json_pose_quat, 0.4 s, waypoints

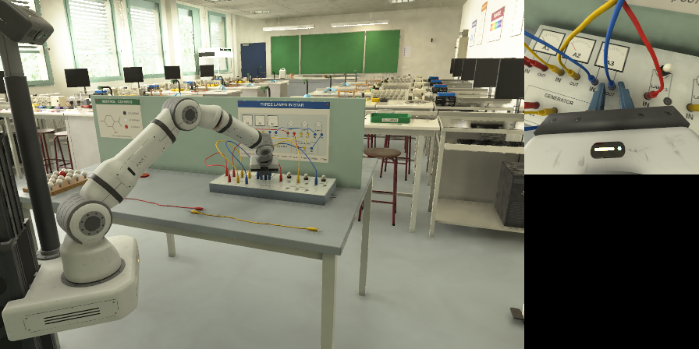R 698 431 59, 21 61 -76, 95 -33 0, 23. Base. Camera 260 -1012 525, 27 92 -29, 96 -29 -3
{"arm": {"position": [0.698, 0.431, 0.059], "rotation": [0.201, -0.765, -0.544, -0.280], "gripper": 0.023}, "base": [0.000, 0.000, 0.000]}

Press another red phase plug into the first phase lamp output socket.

{"arm": {"position": [0.695, 0.422, 0.069], "rotation": [0.198, -0.766, -0.545, -0.276], "gripper": 0.024}}
